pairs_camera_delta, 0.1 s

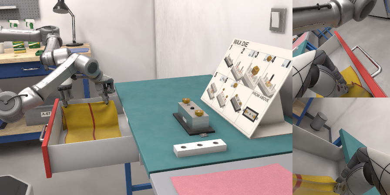R -182 12 1405, 22 92 33, 31 -39 87, 0, tips 16 37 135, 19 52 134, 7 49 68, -11 46 60. L -371 31 1373, 9 95 31, -20 -29 94, 0, tips 17 -41 135, 18 -55 135, 7 -49 68, -11 -47 60. Base. Camera 1278, -4 -95 -31

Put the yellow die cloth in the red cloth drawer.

R: position x=+10 y=+19 z=-29 rotation rx=+0.1 ry=+0.2 rz=-0.6 thumb thumb_x=+4 thumb_y=+31 thumb_z=-13 index index_x=+6 index_y=-27 index_z=-15 middle middle_x=+0 middle_y=+0 middle_z=+0 ring ring_x=+0 ring_y=-1 ring_z=+0 | L: position x=+10 y=+19 z=-29 rotation rx=+0.0 ry=+0.1 rz=-0.2 thumb thumb_x=+4 thumb_y=-30 thumb_z=-13 index index_x=+6 index_y=+30 index_z=-16 middle middle_x=+0 middle_y=+0 middle_z=+0 ring ring_x=+0 ring_y=+0 ring_z=+0 | base forward=+0 left=+0 turn_left=+0.0
